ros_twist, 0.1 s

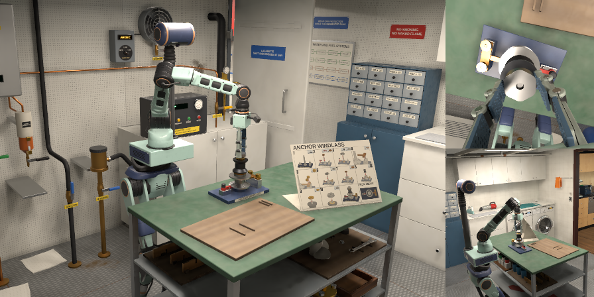R 479 150 1071, 1 0 -100, 50 -87 0, 51. Base. Camera 1873 -1194 1640, -72 64 -28, 66 75 3

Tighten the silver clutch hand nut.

twist: {linear: {x: 0.004, y: -0.003, z: -0.001}, angular: {x: 0.00, y: -0.01, z: -2.10}}
gripper: {position: 0.042}
cmd_vel: {linear: {x: 0.000, y: 0.000}, angular: {z: 0.00}}
